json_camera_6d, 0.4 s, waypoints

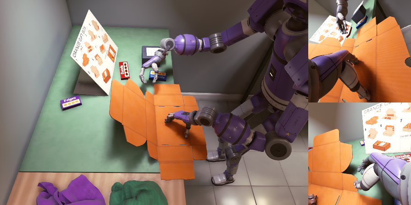R -24 -113 1246, 5 100 3, -100 5 1, 31, tips 15 25 124, 21 71 125, 4 70 125, -13 70 122. L 117 126 1154, -27 72 64, 62 63 -46, 96, tips 15 13 122, 20 -105 124, 4 -105 125, -13 -107 122. Base. Camera 1773, 6 -64 -77
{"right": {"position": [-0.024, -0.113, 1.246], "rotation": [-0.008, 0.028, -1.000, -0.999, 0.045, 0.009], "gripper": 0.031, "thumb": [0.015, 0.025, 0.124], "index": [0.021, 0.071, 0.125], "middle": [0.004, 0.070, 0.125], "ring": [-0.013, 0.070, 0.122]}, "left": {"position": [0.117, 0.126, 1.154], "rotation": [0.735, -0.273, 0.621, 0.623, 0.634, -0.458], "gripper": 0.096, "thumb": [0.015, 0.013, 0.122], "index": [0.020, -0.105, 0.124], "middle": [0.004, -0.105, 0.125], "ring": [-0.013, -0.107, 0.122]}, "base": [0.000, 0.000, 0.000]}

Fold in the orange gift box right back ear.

{"right": {"position": [-0.019, -0.091, 1.277], "rotation": [-0.058, 0.200, -0.978, -0.998, 0.011, 0.062], "gripper": 0.021, "thumb": [0.015, 0.029, 0.123], "index": [0.021, 0.068, 0.125], "middle": [0.004, 0.067, 0.124], "ring": [-0.013, 0.069, 0.122]}, "left": {"position": [0.118, 0.132, 1.159], "rotation": [0.735, -0.277, 0.618, 0.626, 0.627, -0.463], "gripper": 0.087, "thumb": [0.019, 0.007, 0.123], "index": [0.021, -0.092, 0.127], "middle": [0.004, -0.106, 0.125], "ring": [-0.013, -0.107, 0.122]}, "base": [0.000, 0.000, 0.000]}
